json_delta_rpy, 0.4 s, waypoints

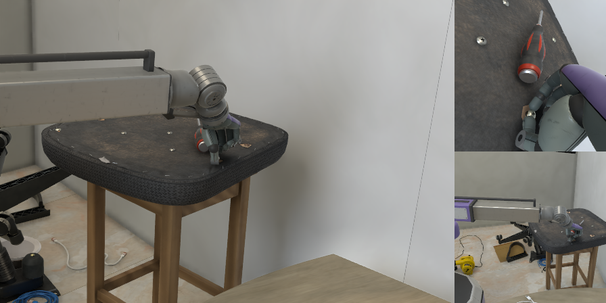R 558 731 197, 18 3 -98, -16 99 0, 0, tips 17 35 104, 19 59 104, 7 36 86, -9 31 78, -18 32 70. Camera 964 -713 783, -24 90 -35, 96 28 7

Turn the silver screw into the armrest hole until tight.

{"arm": {"position": {"x": -0.9, "y": -2.0, "z": -1.4}, "rotation": {"roll": -0.8, "pitch": 5.8, "yaw": -29.3}, "thumb": {"thumb_x": 0.9, "thumb_y": 3.8, "thumb_z": -2.1}, "index": {"index_x": 1.0, "index_y": -3.2, "index_z": -1.9}, "middle": {"middle_x": 0.0, "middle_y": -1.5, "middle_z": -6.1}, "ring": {"ring_x": 0.1, "ring_y": -1.7, "ring_z": -6.4}, "little": {"little_x": 1.3, "little_y": -0.9, "little_z": -4.7}}}
